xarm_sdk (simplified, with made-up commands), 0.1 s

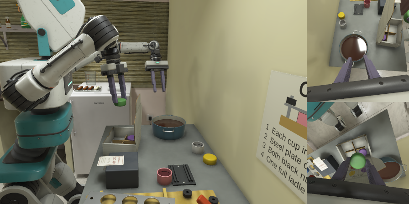R 362 -9 1048, 12 -12 -98, 70 71 0, 52. L 594 148 1049, 3 -45 -89, -100 -5 0, 40. Base. Camera 305 -942 1306, 22 93 -28, 97 -22 2
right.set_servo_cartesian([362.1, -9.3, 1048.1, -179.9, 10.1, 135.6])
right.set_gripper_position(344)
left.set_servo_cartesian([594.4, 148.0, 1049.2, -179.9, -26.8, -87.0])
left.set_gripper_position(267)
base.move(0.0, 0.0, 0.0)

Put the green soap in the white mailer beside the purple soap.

right.set_servo_cartesian([359.7, -6.1, 1015.1, -179.9, 10.1, 144.6])
right.set_gripper_position(267)
left.set_servo_cartesian([594.4, 147.9, 1049.2, -179.8, -26.8, -87.0])
base.move(-0.1, 0.0, 0.0)
